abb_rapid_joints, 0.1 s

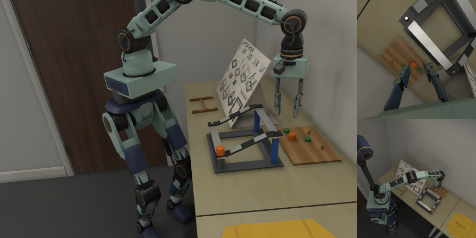R joints -7 55 15 63 -13 64 -89, 646 167 136, 0 1 -100, -93 -36 0, 42. Torso joints 383. Base. Camera 1054 -613 566, -70 55 -46, 66 75 -11
MoveAbsJ [-7.3,54.7,15.1,62.8,-13.3,64.2,-88.8], vmax, fine, tool0;
g_MoveTo 42.5;
Set_torso [382.8];
Set_base [0.0,0.0,0.0];

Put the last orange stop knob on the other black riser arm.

MoveAbsJ [-7.0,57.7,19.4,59.6,-17.5,65.3,-106.6], vmax, fine, tool0;
Set_base [-0.1,0.0,0.0];
